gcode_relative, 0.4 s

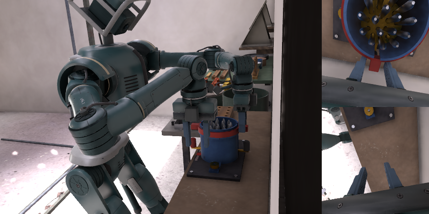R 393 -246 174, 1 1 -100, 100 -3 1, 40. L 492 5 126, 0 0 -100, 0 100 0, 40. Base. Camera 585 -1039 540, -33 90 -30, 94 32 -8

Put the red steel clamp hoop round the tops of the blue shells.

T2 G91 G1 X-5.4 Y10.8 Z52.4 A0.0 B0.0 C0.0 S59.6
